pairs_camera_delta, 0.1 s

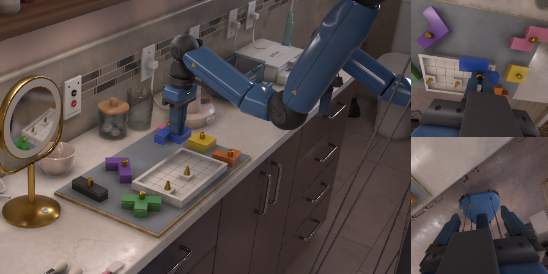R 308 -72 2001, -10 89 44, 78 -20 59, 94. L -78 -27 1849, -11 89 45, 51 -34 79, 14. Base. Camera 1783, 10 -89 -44

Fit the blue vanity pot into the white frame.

R: position x=+0 y=+0 z=+0 | L: position x=+42 y=+18 z=-21 rotation rx=-0.3 ry=+0.6 rz=-0.2 grip=-14 | base forward=+0 left=+0 turn_left=+0.0
